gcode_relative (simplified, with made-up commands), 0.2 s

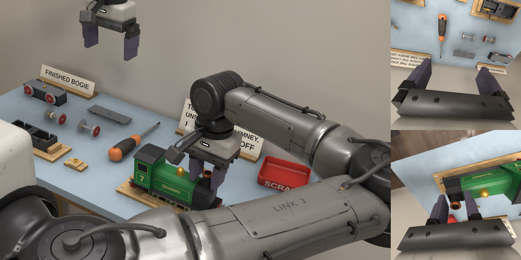R 474 -172 954, 0 0 -100, 6 100 0, 36. L 598 144 1087, 0 0 -100, 0 100 0, 94. Base. Camera -183 -438 1499, 77 35 -53, 47 -88 10

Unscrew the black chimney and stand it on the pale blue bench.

T1 G91 G1 X-0.1 Y-0.1 Z-3.5 A0.0 B0.0 C0.0 S0.0
